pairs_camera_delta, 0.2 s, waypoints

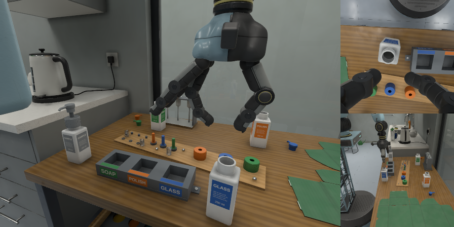R 97 9 327, -1 95 33, -94 -12 33, 36, tips 0 -38 175, 30 123 158, 0 22 174, -30 123 158. Base. Camera 339, 0 -95 -32

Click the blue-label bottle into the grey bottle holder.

position x=+21 y=+7 z=-11 rotation rx=-0.2 ry=+0.2 rz=-0.4 grip=+12 thumb thumb_x=+0 thumb_y=-1 thumb_z=+1 index index_x=+0 index_y=+2 index_z=-1 middle middle_x=+0 middle_y=+13 middle_z=+3 ring ring_x=+0 ring_y=+1 ring_z=-2 | base forward=+0 left=+0 turn_left=+0.0
